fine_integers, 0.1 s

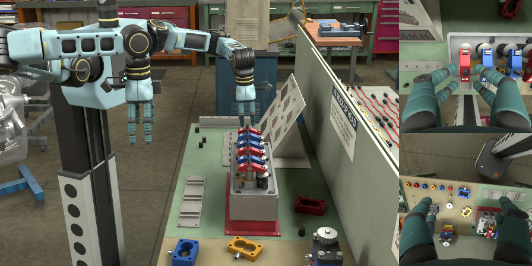R 330 -290 399, 0 0 -100, -44 90 0, 112, tips 19 -66 131, 19 66 131, -19 66 131, -19 -66 131. L 436 223 245, 7 2 -100, 34 -94 1, 28, tips 19 22 131, 19 -22 131, -19 -22 131, -19 22 131. Base. Camera 896 -1171 831, -39 83 -40, 91 41 -2
33033,-29028,39886,7119,-30583,-23,11170,1856,-6590,13113,1857,6574,13119,-1857,6573,13120,-1857,-6574,13120,43560,22252,24476,-30849,-5402,-1209,2817,1859,2238,13078,1857,-2199,13082,-1857,-2231,13115,-1857,2239,13117,0,0,0

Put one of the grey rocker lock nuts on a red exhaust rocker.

33021,-29035,39893,7119,-30583,-8,11170,1856,-6583,13117,1857,6567,13123,-1857,6567,13123,-1857,-6567,13123,43522,22256,26892,-30832,-5397,-1168,2807,1859,2245,13075,1857,-2210,13074,-1857,-2188,13105,-1857,2250,13112,5,-9,-1
